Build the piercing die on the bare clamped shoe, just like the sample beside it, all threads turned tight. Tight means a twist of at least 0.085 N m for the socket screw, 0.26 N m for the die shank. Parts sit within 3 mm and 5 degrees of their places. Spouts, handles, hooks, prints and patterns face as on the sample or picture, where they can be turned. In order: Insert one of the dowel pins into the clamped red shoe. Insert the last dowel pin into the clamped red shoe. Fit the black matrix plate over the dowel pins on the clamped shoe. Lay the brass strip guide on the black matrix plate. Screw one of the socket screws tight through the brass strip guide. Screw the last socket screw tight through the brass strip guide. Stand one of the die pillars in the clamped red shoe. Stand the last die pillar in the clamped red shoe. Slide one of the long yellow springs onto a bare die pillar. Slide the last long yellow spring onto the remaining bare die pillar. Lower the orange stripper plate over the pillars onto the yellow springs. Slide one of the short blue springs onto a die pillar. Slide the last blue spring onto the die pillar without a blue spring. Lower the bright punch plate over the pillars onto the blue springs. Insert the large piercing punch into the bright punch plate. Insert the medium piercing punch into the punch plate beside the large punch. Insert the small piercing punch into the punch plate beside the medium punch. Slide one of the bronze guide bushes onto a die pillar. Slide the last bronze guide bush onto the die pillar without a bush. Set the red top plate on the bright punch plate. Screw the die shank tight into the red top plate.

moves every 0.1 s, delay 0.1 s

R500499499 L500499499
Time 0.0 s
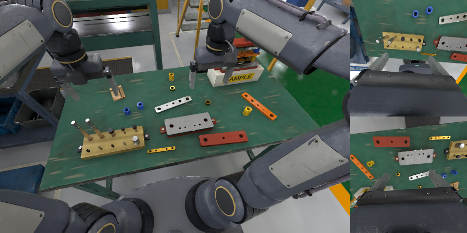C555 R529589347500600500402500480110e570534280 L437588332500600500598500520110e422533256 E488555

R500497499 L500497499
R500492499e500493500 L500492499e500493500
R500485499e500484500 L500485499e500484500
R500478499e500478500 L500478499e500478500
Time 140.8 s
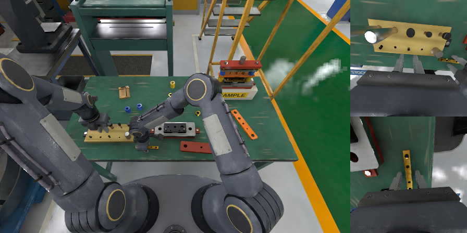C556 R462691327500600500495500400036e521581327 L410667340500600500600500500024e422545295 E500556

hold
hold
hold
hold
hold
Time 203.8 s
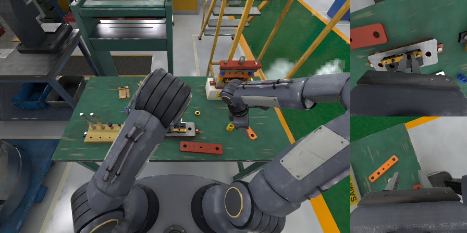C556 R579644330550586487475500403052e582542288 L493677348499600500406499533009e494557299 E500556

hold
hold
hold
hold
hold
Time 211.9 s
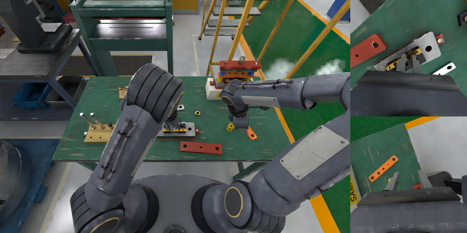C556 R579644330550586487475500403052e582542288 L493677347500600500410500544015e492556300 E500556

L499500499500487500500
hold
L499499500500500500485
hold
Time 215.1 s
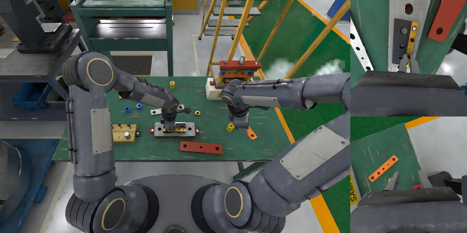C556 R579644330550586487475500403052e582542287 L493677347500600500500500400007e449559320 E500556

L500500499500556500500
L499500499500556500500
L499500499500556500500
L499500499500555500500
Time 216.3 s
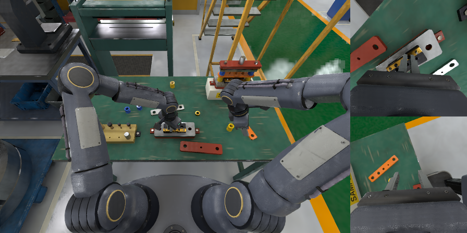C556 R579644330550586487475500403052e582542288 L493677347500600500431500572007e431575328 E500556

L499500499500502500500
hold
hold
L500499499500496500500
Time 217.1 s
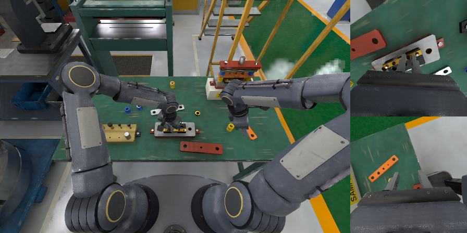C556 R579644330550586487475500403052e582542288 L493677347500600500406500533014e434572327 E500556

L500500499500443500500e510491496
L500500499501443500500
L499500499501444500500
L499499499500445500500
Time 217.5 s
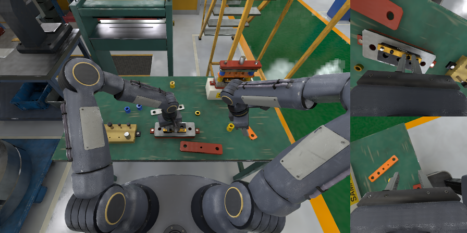C556 R579643330550586487475500403052e582542287 L493677347500600500407500464014e438568325 E500556

L499499499500444500500
L500499499500444500500
L500500499500444500500
L500500499500445500500
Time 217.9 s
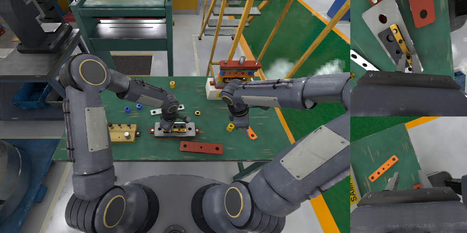C556 R579643330550586487475500403052e582542287 L493677347500600500461500408014e444563323 E500556

L500499499500445500500
L499499499500444500500
L499499499501444500500
L499499499501445500500
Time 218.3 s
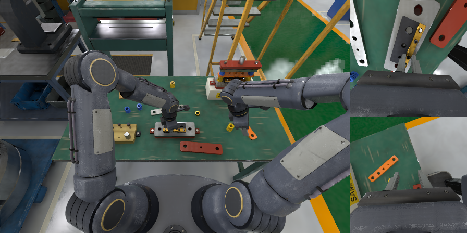C556 R579644330550586487475500403052e582542287 L493677347500600500547500412014e453558318 E500556

L500499499500445500500
L500500499500445500500
L500500499500445500500
L499499499500446500500
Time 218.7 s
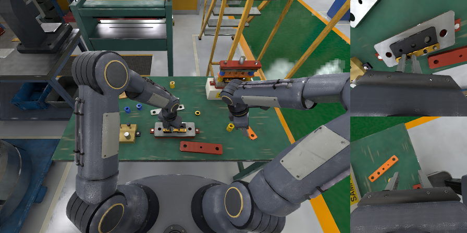C556 R579644330550586487475500403052e582542287 L493677347499600500593501462014e459556316 E500556

L499499499500444499500e516496493
L499499499501445500500
L499500499500444500500
L500500499500445500500
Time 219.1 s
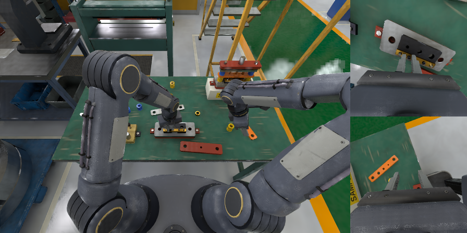C556 R579644330550586487475500403052e582542288 L493678347500600500588500548014e469553311 E500556

L500499499501443500500
L500499499501445500500
L499499499500446500500
L499500499500445499500
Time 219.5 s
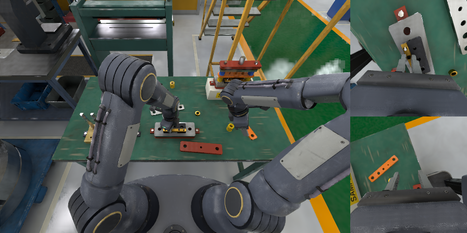C556 R579644330550586487475500403052e582542288 L493678347500600500535500594014e476553308 E500556

L499500499500445500500e518503492
L499500499500444500500
L500499499501445500500
L499499499501445500500
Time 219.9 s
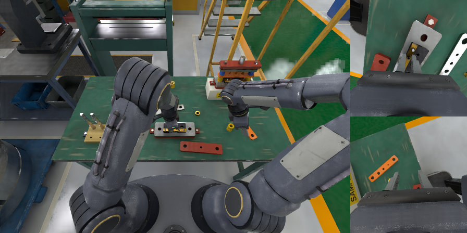C556 R579644330550586487475500403052e582542288 L493677348500600500458500591014e484554304 E500556

L499499499500445500500
L499500499500449500500
L500499499500466500500
hold
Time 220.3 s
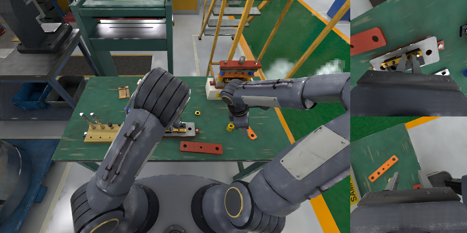C556 R579644330550586487475500403052e582542288 L493677347500600500406500535014e495557299 E500556

hold
L498500499500500500486
hold
L499500499
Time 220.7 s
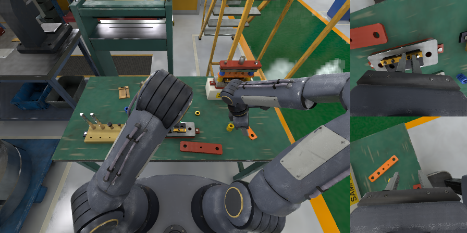C556 R579644330550586487475500403052e582542288 L493677347500600500406500533014e495557299 E500556

hold
hold
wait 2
L499500499500523500500
L499500499500545500500
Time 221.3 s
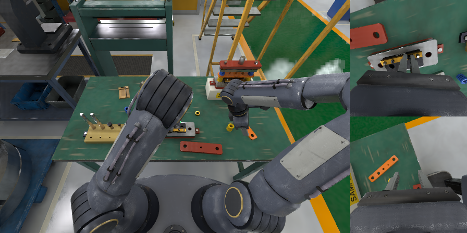C556 R579644330550586487475500403052e582542288 L493677347500600500406500535008e495557299 E500556

L499500499500557500500
L499500499500557500500
L500500499500555500500
L500500499500556500500
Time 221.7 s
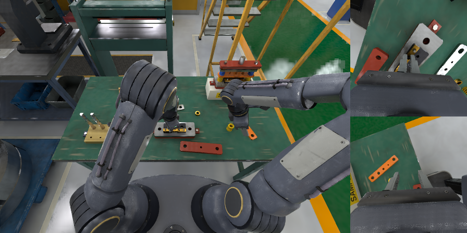C556 R579644330550586487475500403052e582542288 L493677348499600500469500595008e485554304 E500556

L500500499500556499500e474497513
L500500499500556499500
L500500499499556500500
L500500498499557500500
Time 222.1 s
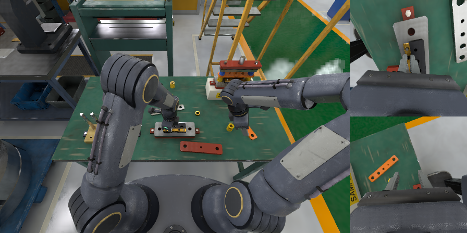C556 R579644330550586487475500403052e582542288 L493677348500600500546500589008e476553308 E500556

L500500498500557500500
L500500498500556500500
L500500498499556500500
L499500498499556500500
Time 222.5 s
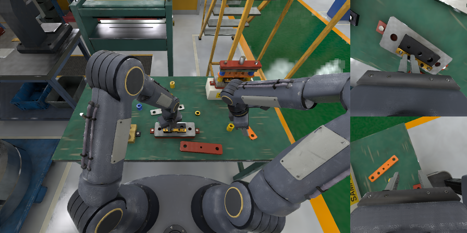C556 R579644330550586487475500403052e582542287 L493677348500600501596500527008e467554312 E500556

L499500498499555500500
L499500498499556500500
L499500498499557500500
L499500498500557500500
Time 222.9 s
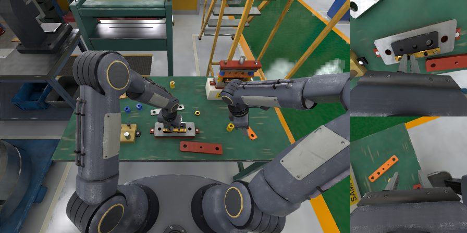C556 R579644330550586487475500403052e582542287 L493677348500600500586500449008e458556316 E500556

L499500498500556500500e478510511
L499500498500556501500
L499500498500557501500
L499500498500557501500
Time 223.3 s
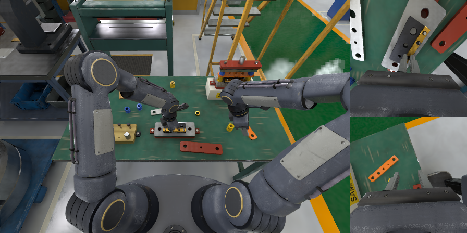C556 R579644330550586487475500403052e582542287 L494677347500600501533500406008e452558319 E500556

L499500499500556500500
L499500499500555500500
L499500499500556500500
L499500499500556500500
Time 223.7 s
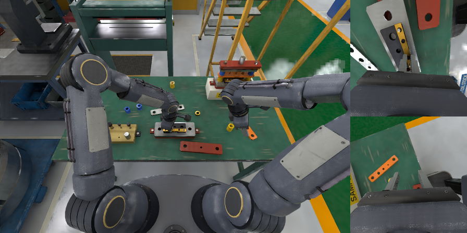C556 R579644330550586487475500403052e582542287 L494677347500600500455500411008e445563322 E500556

L499500499500556500500
L499500499500555500500
L499500499500552500500
L499500499500547500500
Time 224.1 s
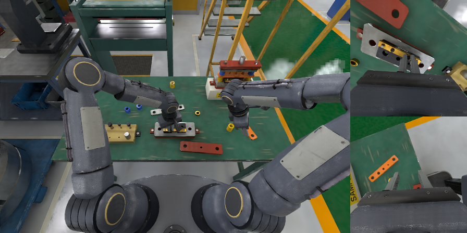C556 R579644330550586487475500403052e582542287 L493677347500600500403500477008e437568325 E500556

L499500499500545500500
L499500499500543500500
L499500499500544500500e490513505
L499500499500542500500
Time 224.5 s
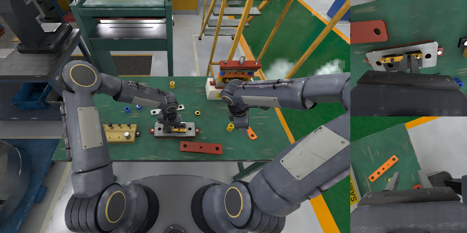C556 R579644330550586487475500403052e582542287 L493677347500600500408500539007e433572327 E500556

L499500499500527500500
hold
L500500499500502500500
hold
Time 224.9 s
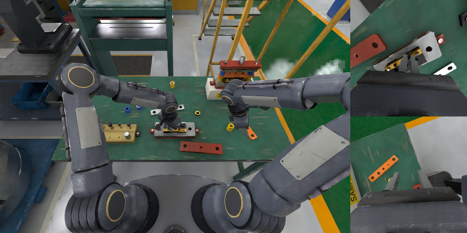C556 R579643330550586487475500403052e582542287 L493677347500600500420500560007e432574328 E500556

hold
L500500499500500500510
L500500499500500500507
hold
hold
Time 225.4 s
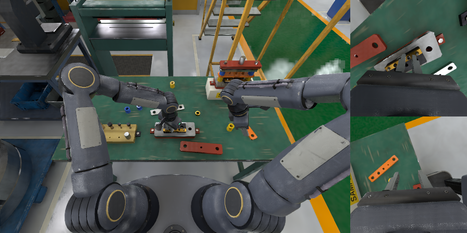C556 R579643330550586487475500403052e582542287 L493678347500600500420500560017e432574328 E500556

L499498500
L498491499
L496483500501496500500
L485477500501483500500
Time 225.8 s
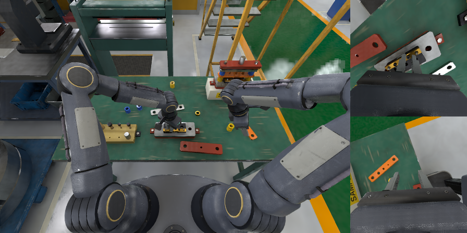C556 R579643330550586487475500403052e582542287 L493674347500600500419500558014e431572326 E500556

L473474501500470500500
L463476501499460500500
L460480502500456500500
L458484502500454500500
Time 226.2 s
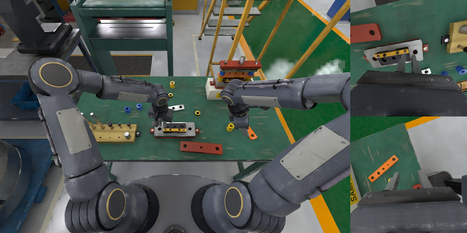C556 R579643330550586487475500403052e582542287 L482666348500600500402500519014e425564319 E500556

L459486503500454500500
L459488502500454500500
L458488503500453500500
L459489502500454500500e487488479
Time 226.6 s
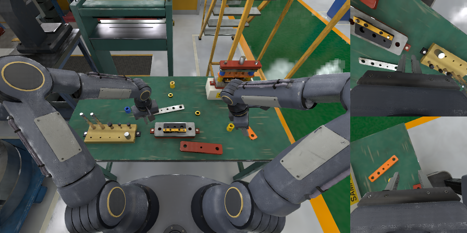C556 R579643330550586487475500403052e582542287 L462660350500600500415500447014e417554306 E500556

L459490503500454500518
L458490502500453500500
L458490502500453500500
L459490502500454500500
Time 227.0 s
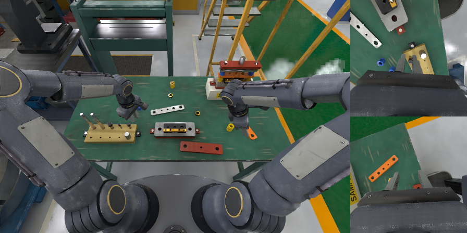C556 R579644330550586487475500403052e582542288 L448656351500600500459501409024e414551299 E500556

L459490502500454500500
L460490503500454500500
L458490503500453501500
L458490502500453500500
